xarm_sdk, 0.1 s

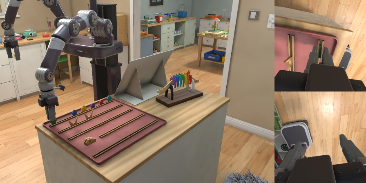R 323 -433 198, 0 0 -100, 0 -100 0, 94. L 557 285 54, 0 0 -100, -12 -99 0, 14. Base. Camera 1178 1270 650, -74 -54 -39, -59 81 0
right.set_servo_cartesian([322.6, -432.9, 197.7, -179.9, 0.1, 0.0])
right.set_gripper_position(850)
left.set_servo_cartesian([557.3, 285.1, 54.3, 179.9, 0.1, -6.7])
left.set_gripper_position(131)
base.move(0.0, 0.0, 0.0)

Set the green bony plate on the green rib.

right.set_servo_cartesian([322.6, -432.9, 197.7, -180.0, 0.1, 0.0])
left.set_servo_cartesian([557.7, 285.5, 54.4, 179.9, 0.2, -6.7])
left.set_gripper_position(4)
